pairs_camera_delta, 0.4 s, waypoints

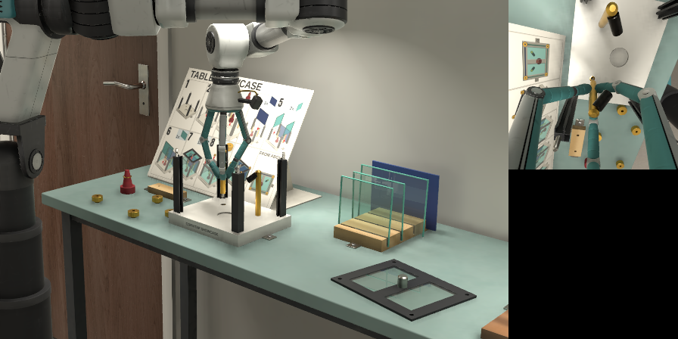R -68 10 1872, -3 97 25, -89 9 -45, 6, tips 0 -9 198, 8 5 198, -8 5 198. Base. Camera 637, 1 -96 -28

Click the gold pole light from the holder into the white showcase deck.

position x=+0 y=+4 z=+1 rotation rx=+0.2 ry=-0.1 rz=-0.1 grip=-1 thumb thumb_x=+0 thumb_y=+13 thumb_z=-4 index index_x=-19 index_y=-10 index_z=-9 middle middle_x=+19 middle_y=-11 middle_z=-9 | base forward=+0 left=+0 turn_left=+0.0
